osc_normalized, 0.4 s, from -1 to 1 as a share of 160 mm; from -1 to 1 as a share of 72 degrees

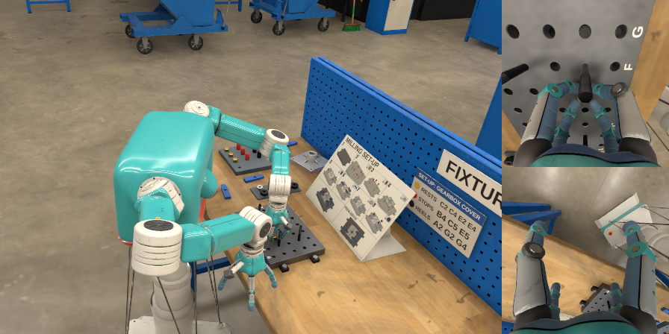R 289 -358 166, -1 0 -100, -17 98 0, 126, tips 0 -73 123, 72 0 123, 0 72 123, -72 0 123. L 365 1 44, 0 0 -100, -29 -96 0, 23, tips 0 19 123, 19 0 123, 0 -18 123, -18 0 123. Base. Camera 287 -1224 1079, -1 85 -53, 100 5 6

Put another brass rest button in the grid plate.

[0.000, 0.000, 0.000, 0.000, 0.000, 0.000, -1.00, 0.000, 0.000, 0.000, 0.000, 0.000, 0.000, 0.000, 0.000, 0.000, 0.000, 0.000, 0.000, 0.001, 0.013, 0.074, 0.000, 0.000, 0.000, 0.33, 0.000, 0.043, -0.001, 0.041, 0.000, -0.001, 0.000, -0.048, 0.000, -0.048, 0.000, -0.001, 0.000, 0.000, 0.000]
